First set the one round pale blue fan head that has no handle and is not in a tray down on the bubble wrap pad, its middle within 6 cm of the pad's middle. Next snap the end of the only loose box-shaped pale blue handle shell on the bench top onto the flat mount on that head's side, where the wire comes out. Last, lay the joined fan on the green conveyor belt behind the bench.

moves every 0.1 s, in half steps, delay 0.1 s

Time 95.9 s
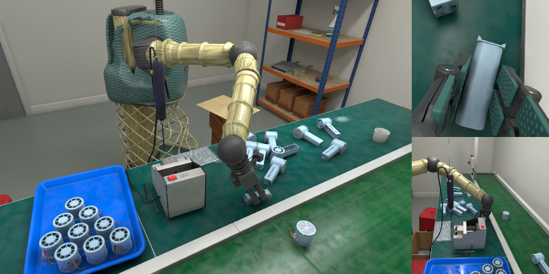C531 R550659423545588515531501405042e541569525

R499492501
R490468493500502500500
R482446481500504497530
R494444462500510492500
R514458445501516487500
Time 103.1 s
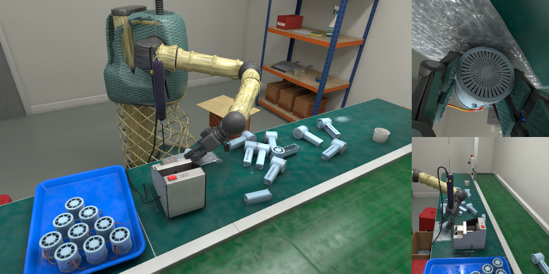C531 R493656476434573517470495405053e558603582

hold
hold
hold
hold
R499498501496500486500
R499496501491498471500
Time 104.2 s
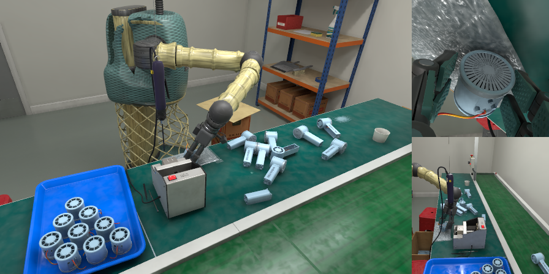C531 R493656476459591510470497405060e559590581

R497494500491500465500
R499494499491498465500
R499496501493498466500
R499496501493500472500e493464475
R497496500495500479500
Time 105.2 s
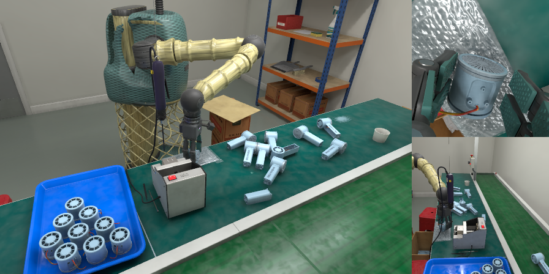C531 R492654476500600500471500404060e558571572

hold
R500490503
R499482504
R496478504
R496482504500502500493
R496490504
R493496505500500500488
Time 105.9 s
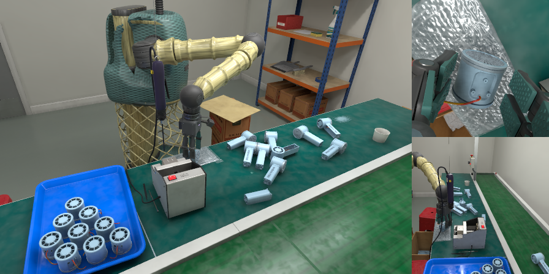C531 R491651477500600500471500404060e557568573

R492498503
R490498505
R488500505
R485500505
R485500505
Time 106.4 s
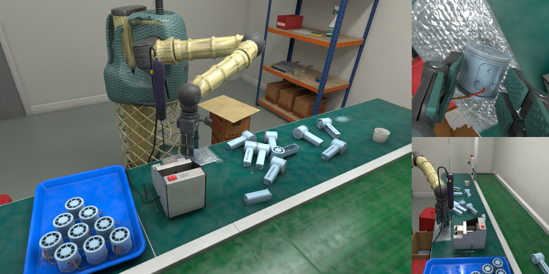C531 R489650478500600500471500404048e557568573

R485500505
R488498505
R489498503
R493500502
R499500501
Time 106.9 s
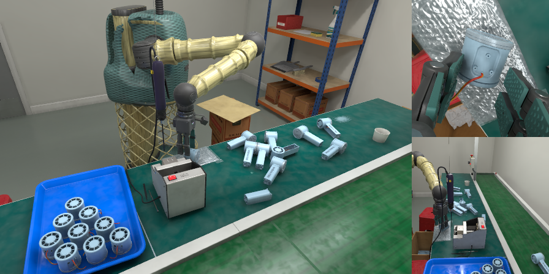C531 R485650479500600500471500404048e557567571

R508500500
R514498496e502508507
R515498495
R514500496
hold
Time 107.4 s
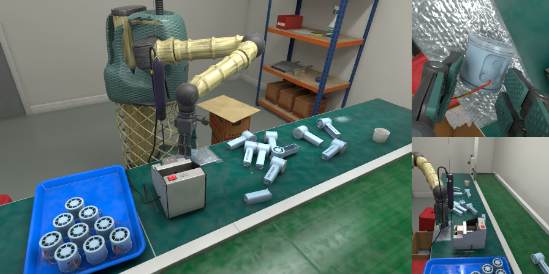C531 R487650478500600500471500404048e557568572

hold
hold
hold
R504496498
R507494495
R508494494
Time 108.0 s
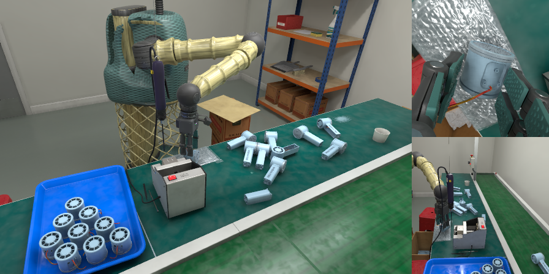C531 R489650478500600500471500404048e557568572

R507494495
R504496498
hold
hold
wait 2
R514476494500498500497
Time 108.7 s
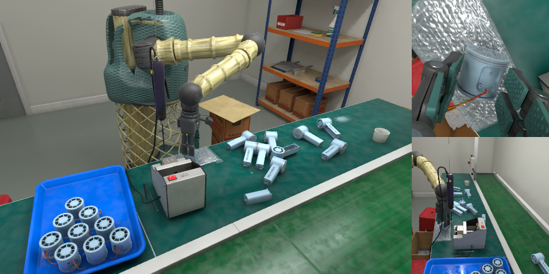C531 R490649477500600500471500404048e557567573

R533454484500496497500
R557458473500492494500
R573476461501488490500e497482495
R582492453501486487500e498492487
R589496448499484486500
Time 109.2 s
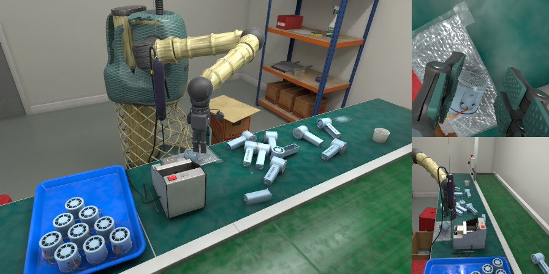C531 R503641470505600501478502403045e556562573

R592496448499484486500
R592498448501484484500
R586502446499482483500
R577504438498480482500e489496450
R563510430499478480500e484498431
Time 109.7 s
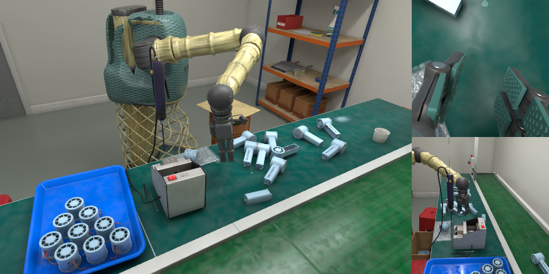C531 R527641455518598503494504400045e554559566

R548518419499476477500e477502412
R538522413499474475500
R533524412499472475500
R531520415500472476500
R528520421499476477500
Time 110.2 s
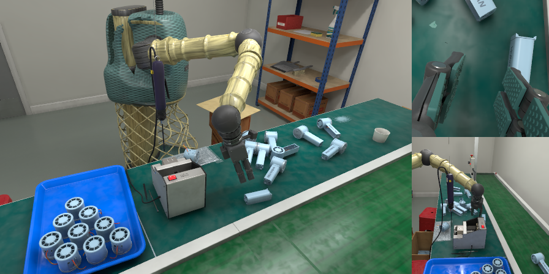C531 R540646433535593510519503402045e548560542

R522516439499482480500
R513510461499488486500
R506502481498494493500
hold
hold
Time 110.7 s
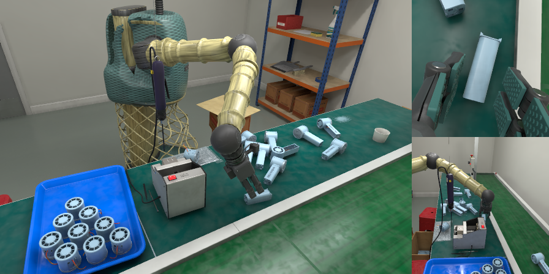C531 R545649421544588515532500405045e539562525

hold
R510518504500500500497
R517534508
R520540507
R517534508
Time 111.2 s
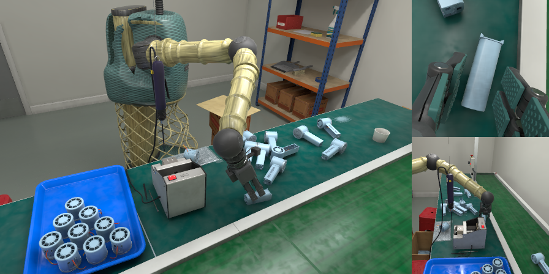C531 R547654422544588515532500405042e540564525

R513524506
R507514504
R504504501
hold
R499498501
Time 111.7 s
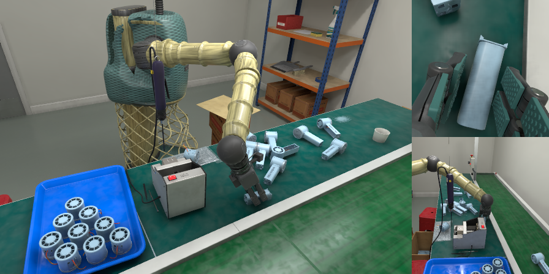C531 R550659423544588515532500405042e541567525

R499498501500502500473
hold
hold
hold
hold
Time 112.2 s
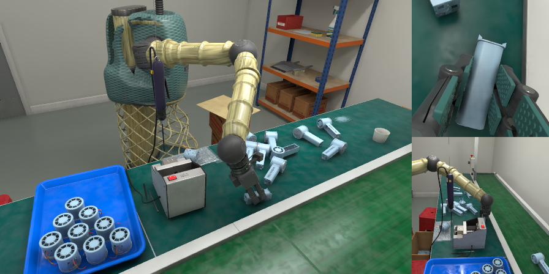C531 R550659423544588515531500405028e541567526

hold
R496466504500500503500e505490512
R492434509499500507500
R484432521502502515500
R472452531504504525500
R465468536506504532500
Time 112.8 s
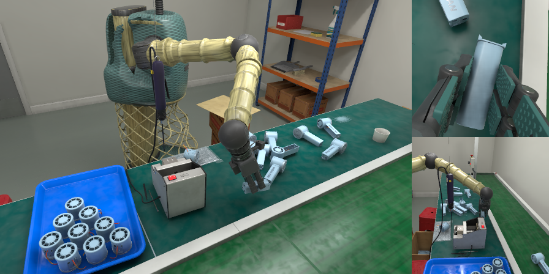C531 R547648426537592515530503405028e542563530

R462472539508504536500
R460472542508506539500
R458472543506506538500
R460476542506504538500
R460476542508504539500
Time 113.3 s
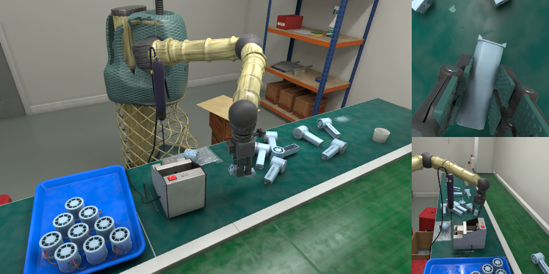C531 R536640437507598518521517404028e548565541

R460474542508506539500
R458474543508506539500
R457476542506504538500
R453480538506506538500
R447488535509506538500
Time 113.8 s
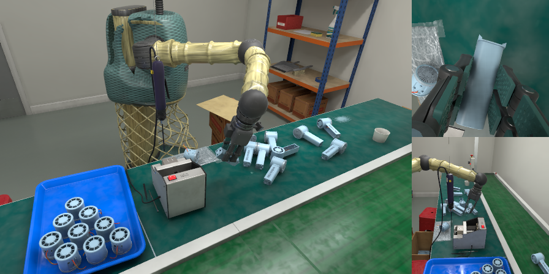C531 R525633447475594524509527404028e553571551

R441494533509506538500
R439498532508506539500e508562515
R441496530506504538500
R439498532506504538500
R438496530506506538500
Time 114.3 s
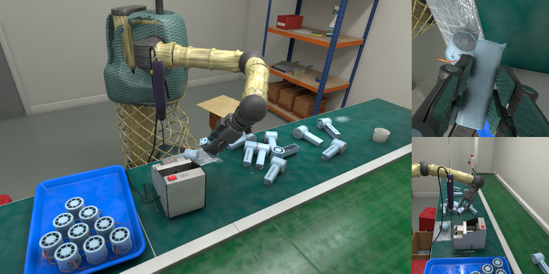C531 R509631456447579531494533406028e555584556

R438498530508506539500
R441496530508506539500
R444496530506506538500
R445496528506504535500
R457498524506504527500
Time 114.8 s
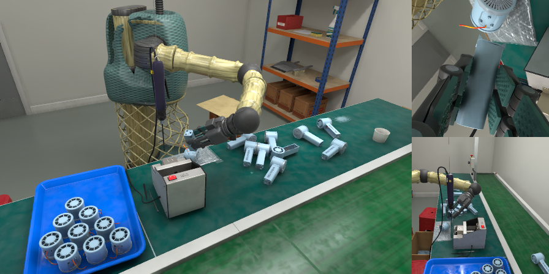C531 R494630464426555539477533409028e555599559

R473498516504504520500
R486498506
hold
hold
hold
R523518504502494513500
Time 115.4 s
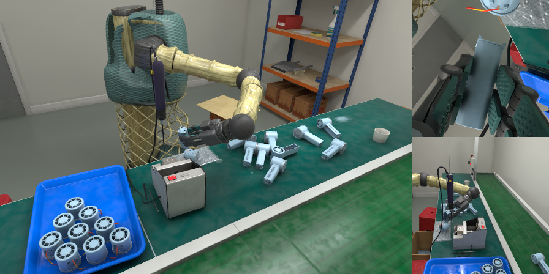C531 R488630466421545541471532410028e555607560

R541538508506490524500
R540546509507490528500
R522540509505492521500
R505528510503496511500
R502518510
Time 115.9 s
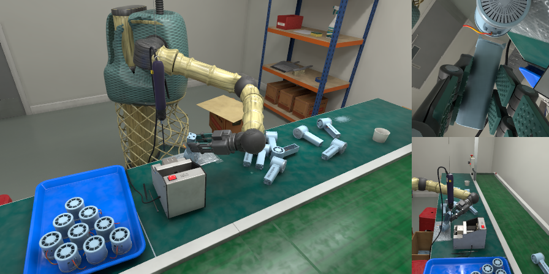C531 R495639468411528537472531409028e553618566

R499512507498502496500
R496506504498504490500
R495502503495506485500
R492502503493506481500
R492502503493506481500
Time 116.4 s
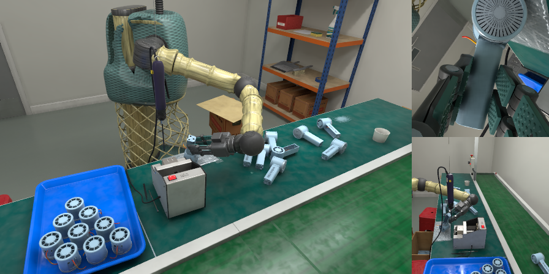C531 R495641469414533538472532409028e553618566

R492504503493506483500
R493508502497504489500
R496514502498502493500
R497520503
R496524504
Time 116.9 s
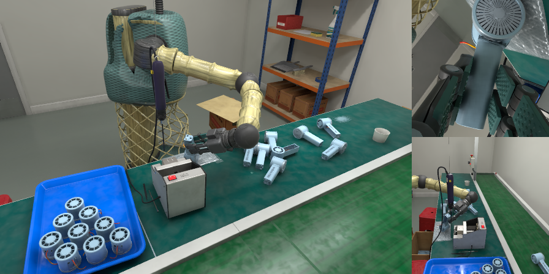C531 R494641470420544540472532409028e554613565

R496528504
R496530504
hold
hold
R495520503
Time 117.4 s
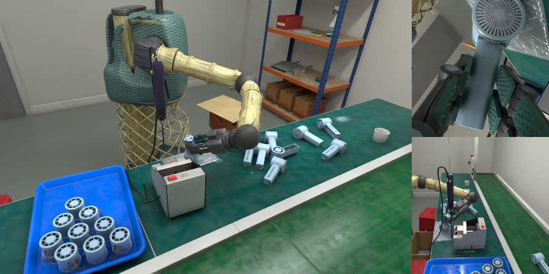C531 R494641470419542540472532409028e554613565

R496510502
R496498502
R496484502
R497468500
R500460500
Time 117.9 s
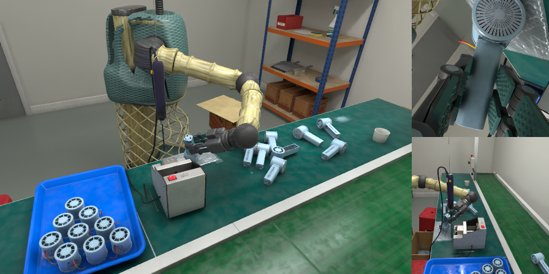C531 R493640470420544540472532409028e555612565

R500466500
R500478500
R500488500
hold
hold
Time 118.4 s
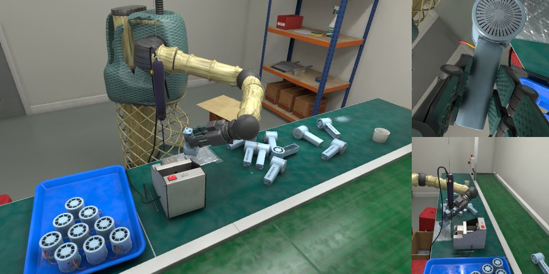C531 R493633470420545540472531409028e555608565

hold
hold
R528494474494502486500
R557488446488506471500
R566486433487508464500
R564488434485508465500e491418441
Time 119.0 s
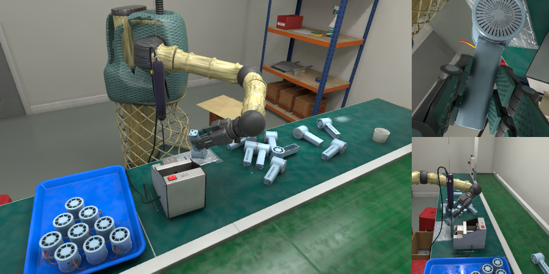C531 R501631462428557540473530408028e555602560

R566486436485508465500
R567486437484508464500
R566486436484508464500e477370447
R567486434487508464500e467346447
R570484434484508461500e465380450
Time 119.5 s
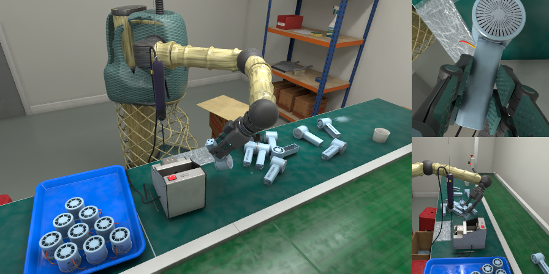C531 R518628445451580536475527407028e551579545

R564492434482508463500
R558508439484508464500
R549516439484508464500
R542522441484508464500
R541524443484508464500
